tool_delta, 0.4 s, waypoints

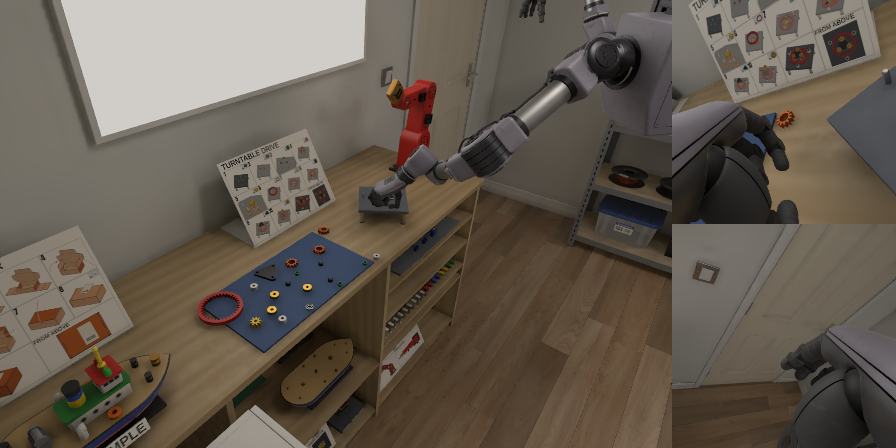R 701 247 1738, 0 100 0, -18 0 98, 96, tips 15 -12 123, 26 105 124, 5 106 125, -16 106 122, -40 102 103. L 164 778 1294, -1 100 1, 99 1 -11, 15, tips 15 -25 108, 23 -67 110, 5 -43 74, -11 -40 66, -27 -37 60. Base. Camera 891, 0 54 84, 100 0 0

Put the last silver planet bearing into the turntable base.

R500500500 L389516530499500471501t500501500i500500500m500500499r500500500l500500500
